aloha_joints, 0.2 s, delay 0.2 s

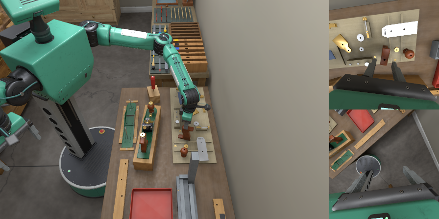R joints 14 118 10 118 126 -97 29, 376 -439 522, 0 0 -100, 0 -100 0, 110. L joints 83 25 -96 70 87 -80 56, 709 152 156, -1 0 -100, 18 -98 0, 45. Torso joints 684. Base. Camera 931 -551 1116, -30 58 -76, 90 45 -1
[1.442, 0.434, -1.667, 1.220, 1.516, -1.388, 0.981, 0.41, 0.239, 2.065, 0.171, 2.053, 2.200, -1.691, 0.504, 1.00, 0.684, 0.000, 0.000, 0.000]

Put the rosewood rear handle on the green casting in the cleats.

[1.427, 0.423, -1.689, 1.199, 1.516, -1.358, 0.974, 0.41, 0.239, 2.061, 0.166, 2.059, 2.194, -1.686, 0.506, 1.00, 0.687, 0.000, 0.000, 0.000]
